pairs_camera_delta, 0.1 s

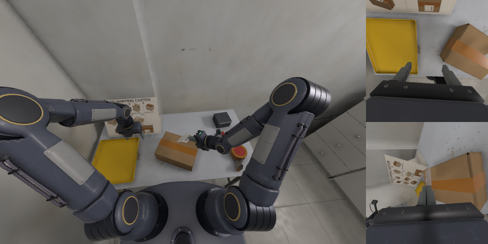R 48 99 733, -64 -2 77, 47 77 42, 0. L -276 90 708, 0 61 79, 100 -3 3, 80. Base. Camera 867, 0 -61 -79

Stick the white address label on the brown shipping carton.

R: position x=-44 y=+26 z=-14 rotation rx=+0.5 ry=-7.5 rz=-7.2 grip=+4 | L: position x=+0 y=+0 z=+0 | base forward=+0 left=+0 turn_left=+0.0
